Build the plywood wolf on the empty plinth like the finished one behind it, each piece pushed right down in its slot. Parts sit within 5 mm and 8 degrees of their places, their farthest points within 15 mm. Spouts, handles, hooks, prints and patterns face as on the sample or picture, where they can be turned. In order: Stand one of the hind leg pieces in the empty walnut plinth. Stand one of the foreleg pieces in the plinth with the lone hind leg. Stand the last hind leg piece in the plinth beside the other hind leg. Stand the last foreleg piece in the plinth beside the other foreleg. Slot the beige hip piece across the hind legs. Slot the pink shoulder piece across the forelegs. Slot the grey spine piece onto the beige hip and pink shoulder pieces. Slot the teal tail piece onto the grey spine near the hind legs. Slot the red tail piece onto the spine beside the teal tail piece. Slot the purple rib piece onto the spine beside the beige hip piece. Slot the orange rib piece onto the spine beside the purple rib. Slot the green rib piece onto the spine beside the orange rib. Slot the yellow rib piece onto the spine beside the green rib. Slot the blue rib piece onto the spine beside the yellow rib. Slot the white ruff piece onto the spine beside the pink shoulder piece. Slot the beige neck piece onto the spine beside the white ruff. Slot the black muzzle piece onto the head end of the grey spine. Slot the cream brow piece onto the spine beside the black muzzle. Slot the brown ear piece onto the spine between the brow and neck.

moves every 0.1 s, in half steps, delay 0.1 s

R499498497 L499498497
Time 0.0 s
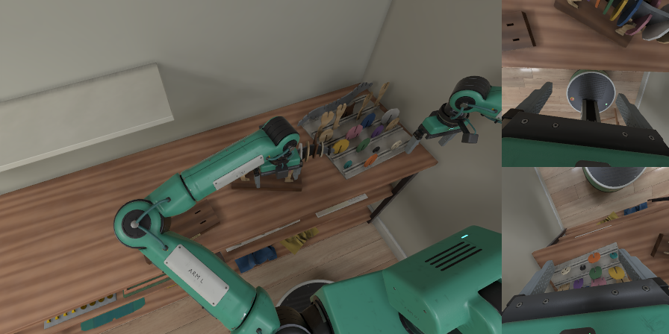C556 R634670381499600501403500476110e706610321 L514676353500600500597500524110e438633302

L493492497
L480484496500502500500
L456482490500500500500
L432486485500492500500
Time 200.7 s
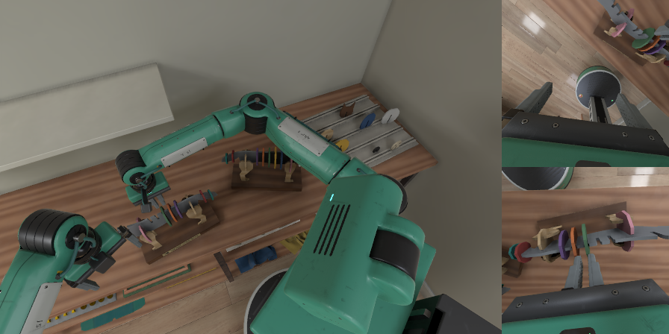C556 R420691342499600499413499450011e501637388 L417656285500600500561500579110e407622196

R568486548500518500511e559486555
R583486558498522501500e572490564
R588488560497522499500e578494562
R590488563499524498500
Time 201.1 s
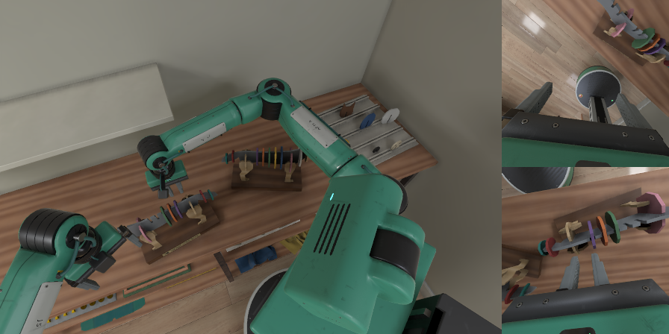C556 R434688353498600499407498462022e513634399 L418656285501600500561500579110e407622196

R589490561499524498500
R589490561499524498500
R589490561499524498500
R589492561499524498500
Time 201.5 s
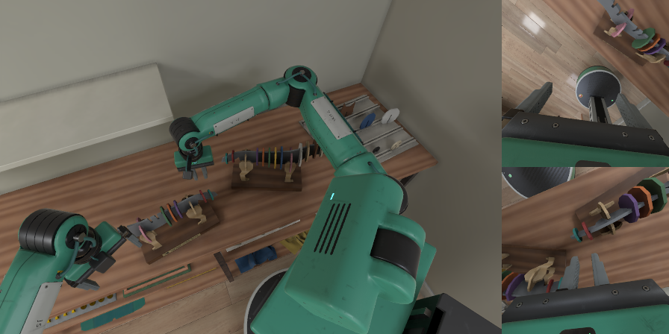C556 R453686366499600498402498480022e533633412 L417656285501600500561500579110e407622196

R591494560499524498500
R593494559499526498500e604504529
R592496558497528499500e604502522
R592498558499528498500
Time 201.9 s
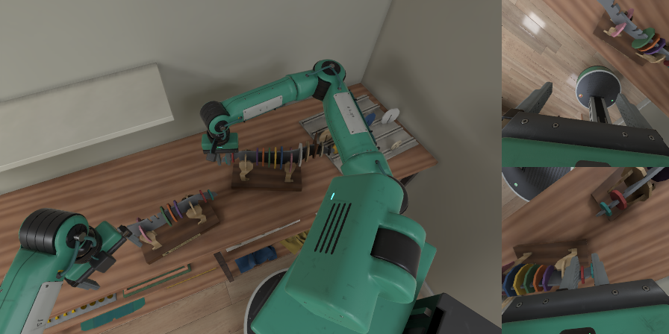C556 R473685380499600497400499499022e555634420 L418656285501600500561500579110e407622196

R593500555499528498500
R592502553500530500500
R593504552500530500500
R595508551501530497500
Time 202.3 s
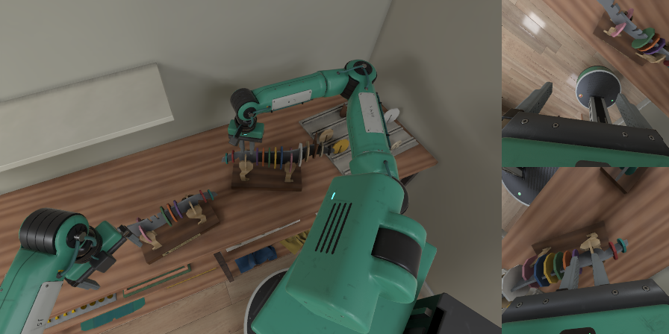C556 R493686392498600497402498521022e580637422 L418656285500600500561500579110e407622196

R596510549501532497500
R596510544500532500500
R597510541500532500500
R599512541501534497500
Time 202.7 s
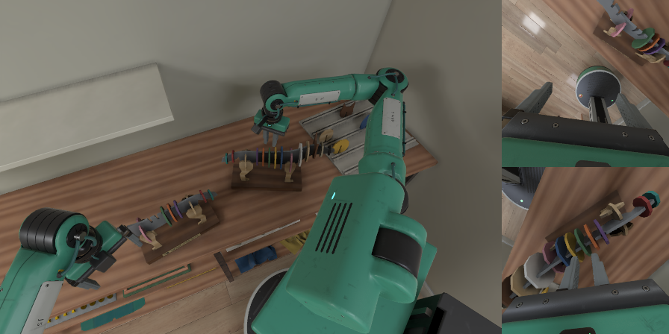C556 R514688403497600497410499544022e604642419 L418656286500600500561500579110e407622196

R598514539501534497500
R598514539502534499500
R598514536502532499500
R599518533502532499500
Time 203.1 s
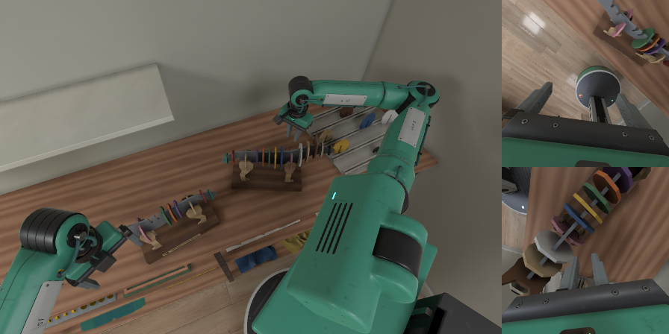C556 R535692412497600498424499565022e626647409 L418656286500600500561500579110e407622196

R599522533502534499500e578524438
R597524533501532497500e571528437
R597526533501530497500e562528438
R595530533500530500500
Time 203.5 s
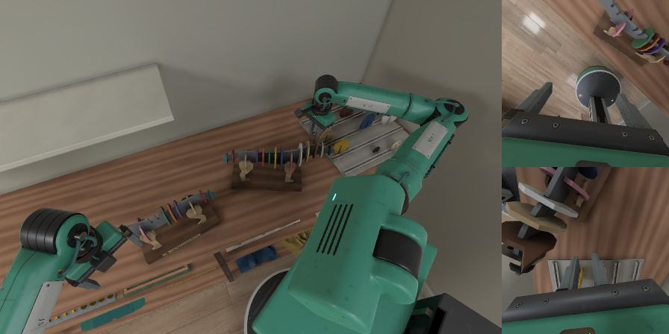C556 R557697419498600499443499582022e645653395 L418656286500600500561500579110e407622196

R594534532502528499500
R596540531501528497500
R593542530501526497500
R590544529501524497500e535508447
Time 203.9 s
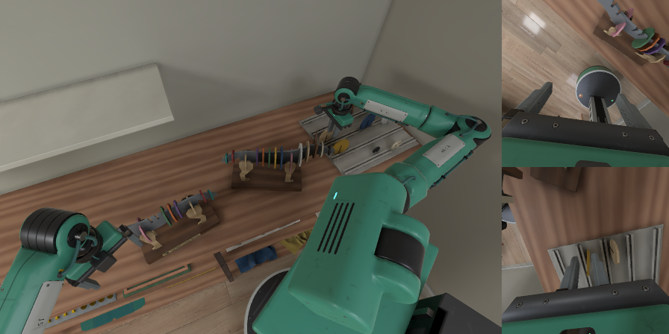C556 R577705427498600500461500592022e657657381 L418656286500600500561500579110e407622196

R587544527501524497500e529510453
R570540522502520499500e520508465
R551534516502514499500e511502478
R527528508e504502491
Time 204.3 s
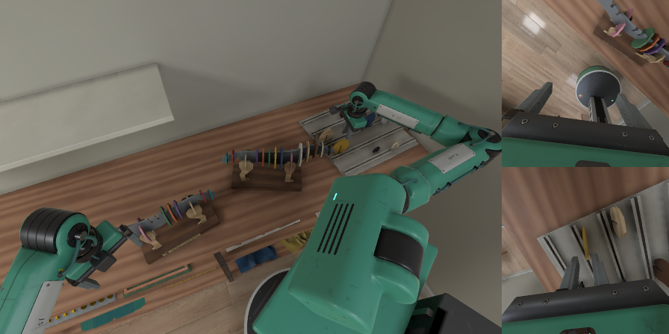C556 R594715433499600500477500597022e663659370 L418656286500600500561500579110e407622196

R510524502
R502512499502502499500
R501502497
R501498497500500500500
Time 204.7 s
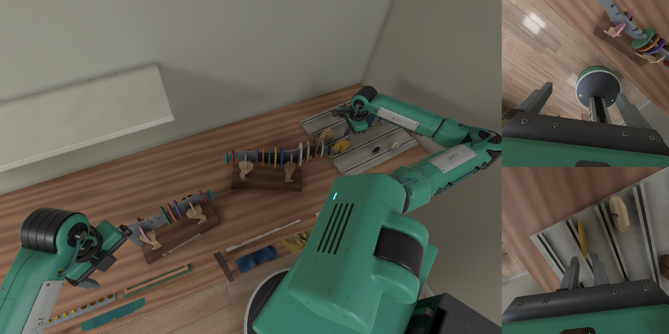C556 R597720434500600501479499598022e664659369 L418656286500600500561500579110e407622196

hold
R499500498
R498516496
R499532494
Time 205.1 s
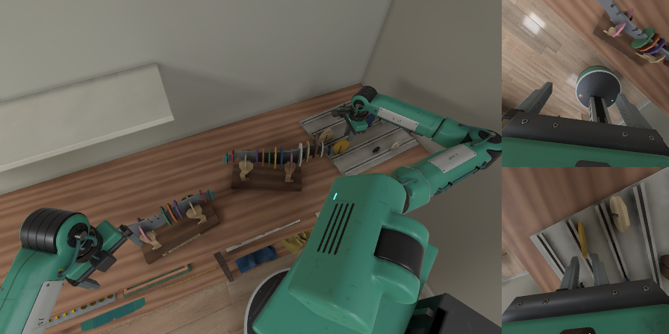C556 R597720434500600500479500598022e664659369 L418656286500600500561500579110e407622196

R500538496499500503500
R501536497e497506504
R503522496
hold
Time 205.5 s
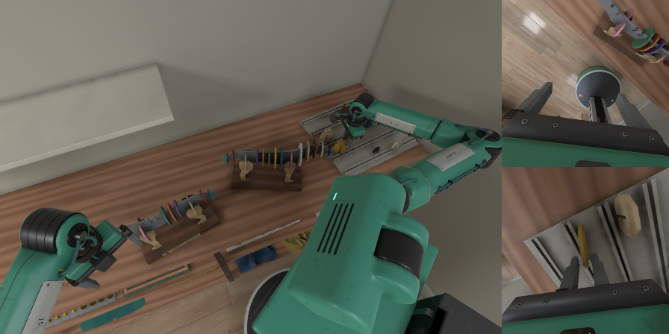C556 R597729433499600500479500598022e664659370 L418656286500600500561500579110e407622196

hold
R499496498502500499478
hold
hold
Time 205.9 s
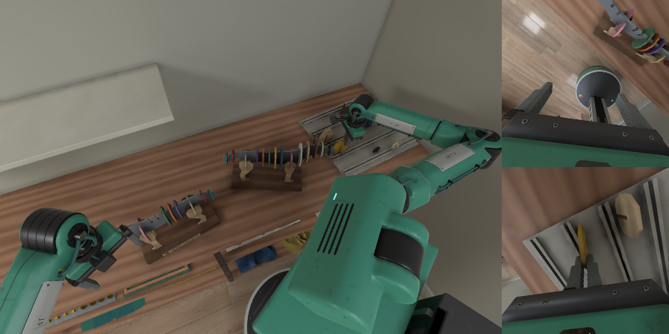C556 R597729433499600500479499598005e664659370 L418656286500600500561500579110e407622196

hold
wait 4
R497498495
hold
hold
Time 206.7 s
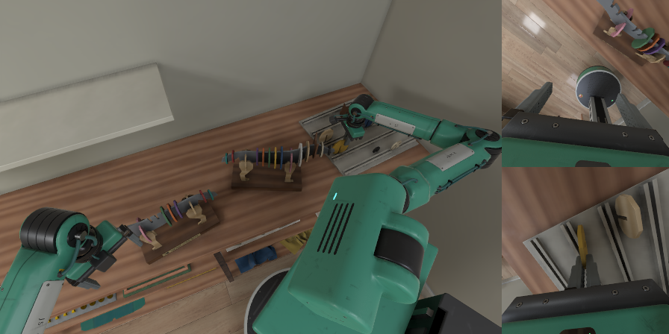C556 R596729433499600500479499598005e664659370 L418656286500600500561500579110e407622196

hold
R499478498
R493456499
R475436500500496500500e491502516
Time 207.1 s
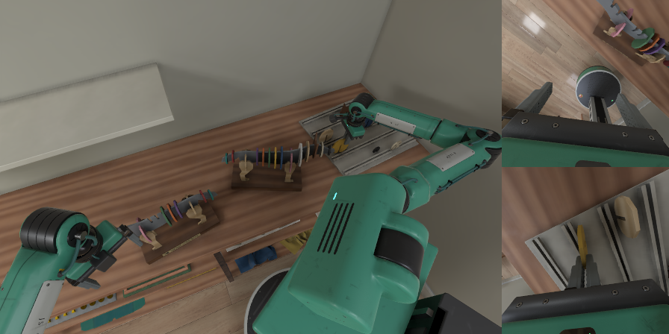C556 R596726433499600500479499598005e664659370 L418656286500600500561500579110e407622196

R454424502499492498500e480502535
R430426505499490498500
R417434506499488498500
R408440506502486499500
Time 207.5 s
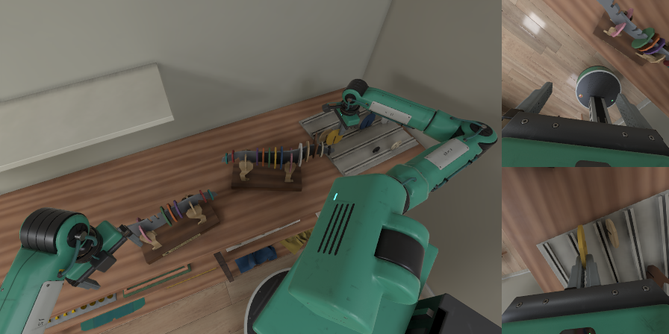C556 R584711434500600500473500596005e660658376 L418656286500600500561500579110e407622196

R405446505502486499500
R403450501500486500500
R402454498500484500500
R403456493501482502500
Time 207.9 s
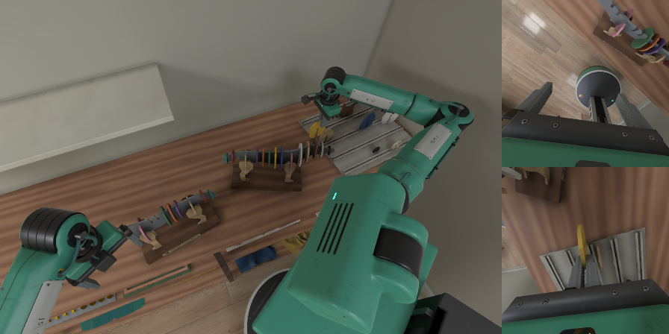C556 R563699435501600500463500593005e648654392 L418656286500600500561500579110e407622196

R401456485499478503500
R402456477499476503500
R401458471499474503500
R402460464497472504500
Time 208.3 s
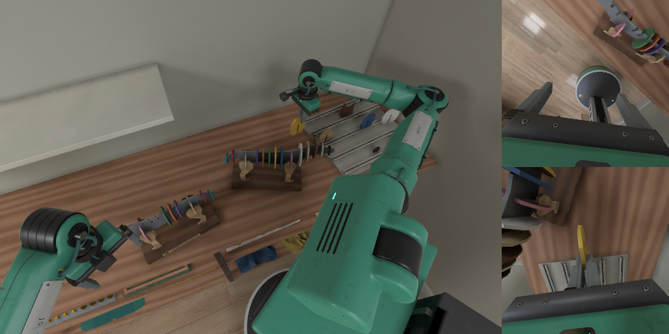C556 R541690432500600500448500585005e632649405 L418656286500600500561500579110e407622196

R403462459496470505500e424472540
R408466454497468506500e421468535
R409466449497468506500e419470532
R409468444496466505500e416472529
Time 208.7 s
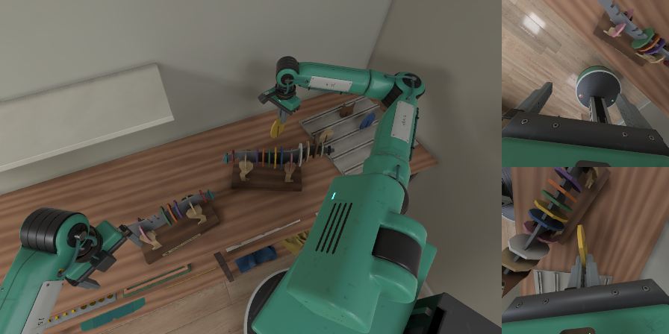C556 R520683423497600497429500571005e616643414 L418656286500600500561500579110e407622196

R411470443496466505500
R410472441497466504500
R412472440496466502500
R414476439498466501500
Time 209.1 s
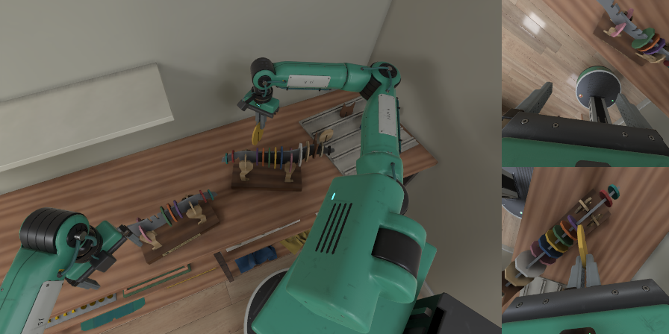C556 R500677411496600494413500550005e597638420 L418656286500600500561500579110e407622196

R413478438500466500500e399472506
R414478437501466502500e395472499
R414478437503466501500e397474494
R417482438504466500500
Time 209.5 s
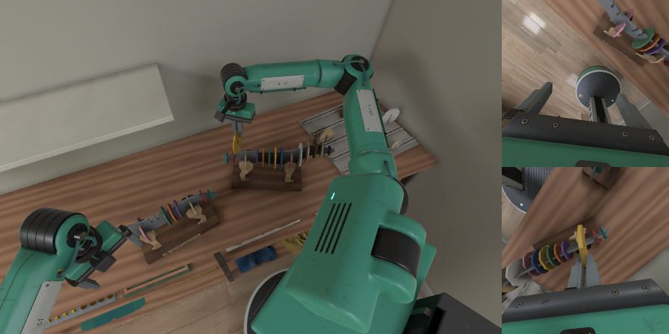C556 R481672397498600493403500526005e575632421 L418656286500600500561500579110e407622196

R417486438504466500500
R418488435504466500500
R417488433505466502500
R419490432505468502500e399486463
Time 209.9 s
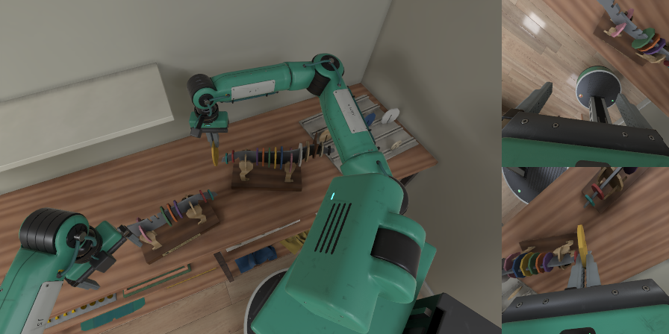C556 R462669383500600496400500500005e551628417 L418656285500600500561500579110e407622196

R420494431505468502500e402484457
R422496430504470503500e408490454
R421498429504472503500e410498450
R423502428501474502500e409500444
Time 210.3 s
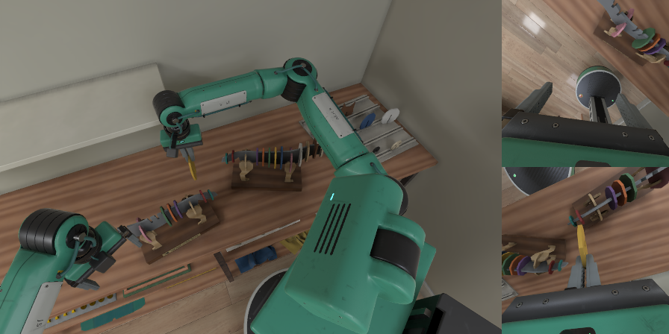C556 R444668368500600499403500476005e530624408 L418656285500600500561500579110e407622196

R424506425501476502500
R426508424501478502500
R427510423499478503500
R431514426498480501500
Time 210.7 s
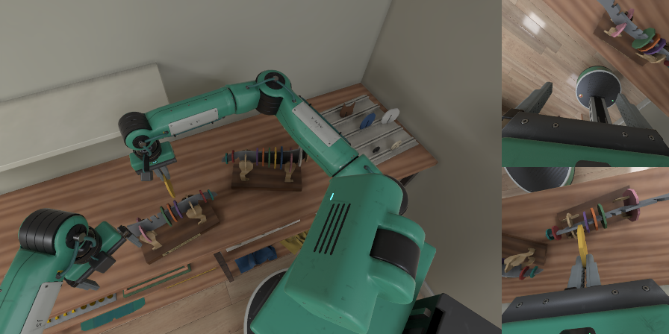C556 R426670351500600500409500459005e511624395 L417656285500600500561500579110e407622196

R440516434500482500500
R455516449501486502500
R471516468499492503500
R488522486498496501500
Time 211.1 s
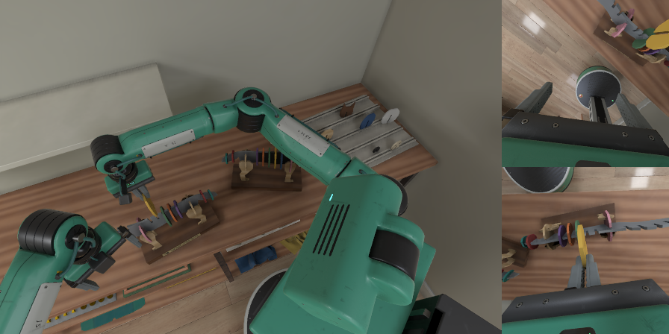C556 R414674338500600500414500448005e498627381 L417656285501600500561500579110e407622196

R501524497
R505516502
hold
hold
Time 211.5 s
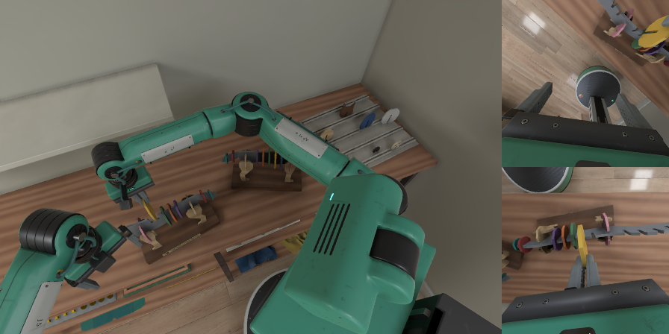C556 R413678337500600499415500447005e496630380 L417656285500600500561500579110e407622196

hold
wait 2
R505498502
R506498503
hold
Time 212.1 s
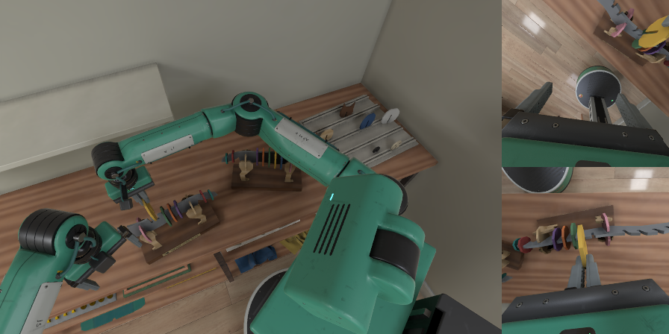C556 R413678337500600499415500447005e496630380 L417656285500600500561500579110e407622196

hold
hold
R503502501
R503506501
R504506503
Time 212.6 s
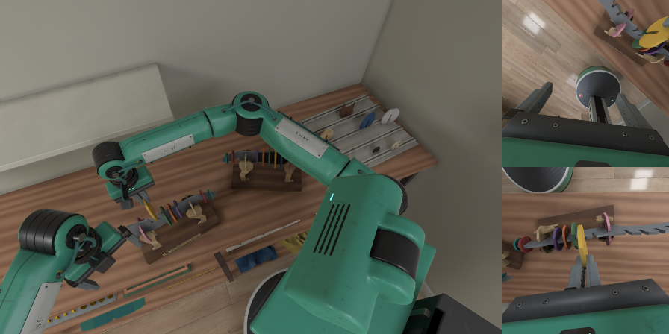C556 R413679338500600499415500447005e496630381 L417656285500600500561500579110e407622196

R504506503
R503512501
R504520498
R504532498
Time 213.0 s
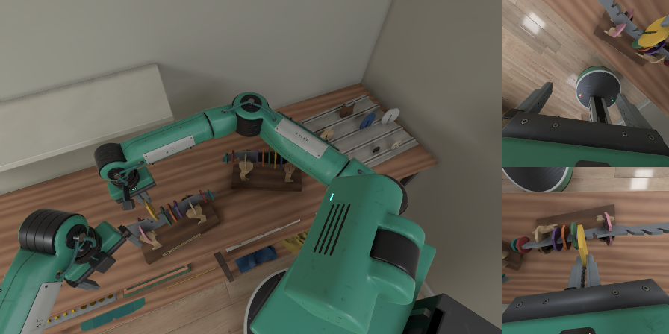C556 R413681338500600499415500447005e496631381 L417656285500600500561500579110e407622196

R504544500
R505552502
R504552503
R504552500
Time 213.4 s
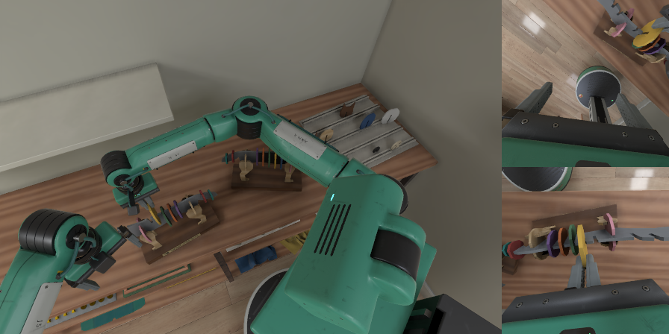C556 R413690338500600499415499447005e496637382 L417656285500600500561500579110e407622196

R504552498
R502550499
R504546500
R504530500
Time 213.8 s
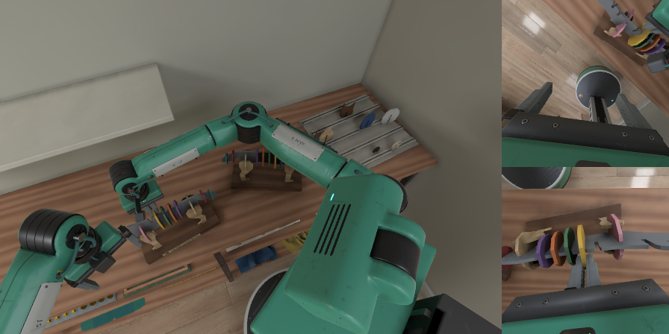C556 R413699338500600499415500447005e496641382 L418656285500600500561500579110e407622196

hold
hold
hold
R503506501
R504502500500500500510
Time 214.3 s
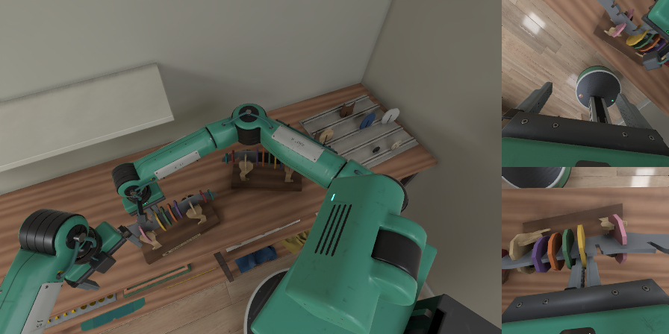C556 R413702338500600499415499447005e495642382 L418656285500600500561500579110e407622196

R504500500500500500506
hold
hold
R503492501
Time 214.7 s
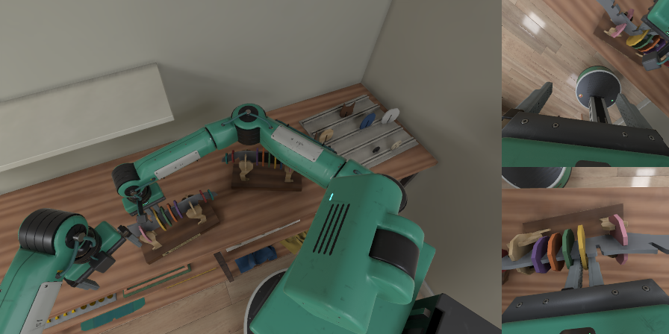C556 R413702338500600499415500447011e496643382 L417656285501600500561500579110e407622196

R503478501
R502460499
R502450499
R505450502
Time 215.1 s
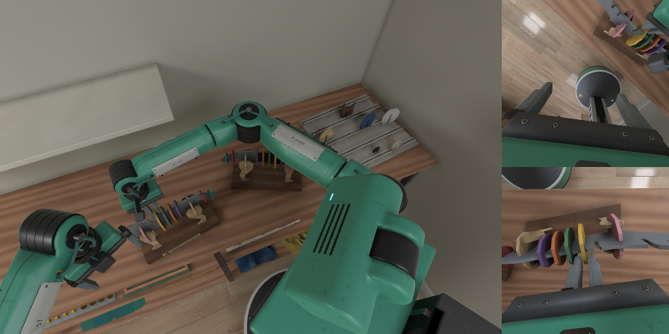C556 R413696338500600499415499447011e496640382 L417656285500600500561500579110e407622196

R517464511500502500500e512476510
R534478521500504500500
R557484535498506501500
R576484550497508499511
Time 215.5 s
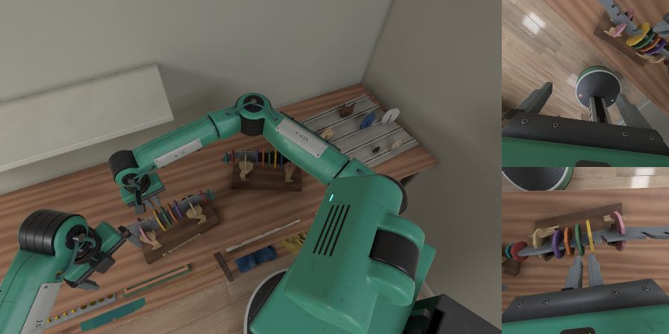C556 R419689342500600499414499450011e502635388 L417656285501600500561500579110e407622196

R590488559496508497500
R594490559496508497500
R594492559499512498500
R595492560499514498500
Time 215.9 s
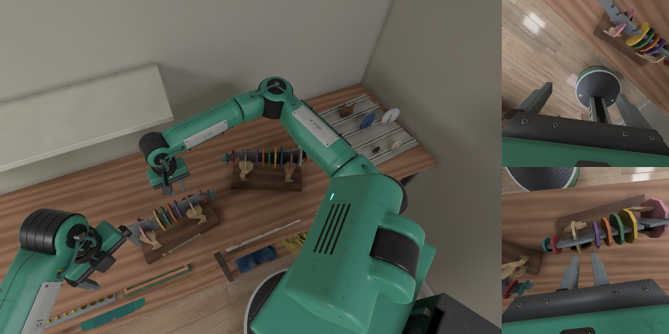C556 R436687353500600497411499455022e514634400 L418656285501600500561500579110e407622196

R595494560499514498500
R595496560499516498500e594500550
R595500560499520498500e598496543
R597500559500522500500e602502539
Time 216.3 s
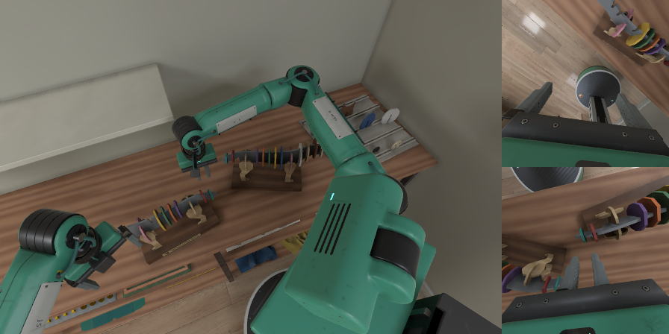C556 R456686366500600496406499466022e535634413 L418656285501600500561500579110e407622196

R597502559502524499500
R597502559502524499500
R594504559502526499500
R594504559504528498500
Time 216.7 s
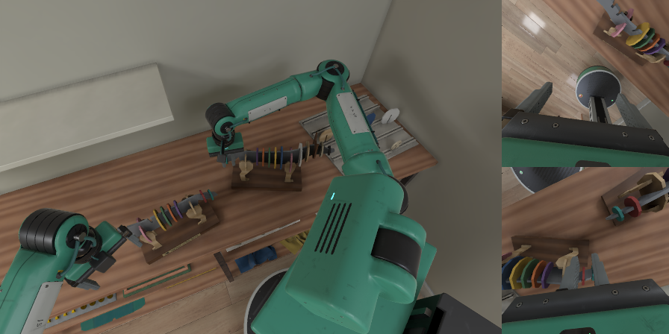C556 R477687379499600497401499483022e558635420 L418656285501600500561500579110e407622196

R594504557504528498500
R594504557504528500500e608508499
R595506556504528498500
R594506554502526499500
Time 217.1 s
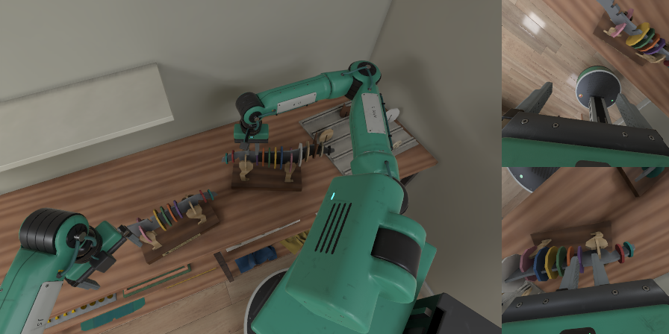C556 R497689392499600500400499505022e583638422 L418656286501600500561500579110e407622196

R595508556502526499500
R594510557502526499500
R593510555502524499500
R594510554502524499500
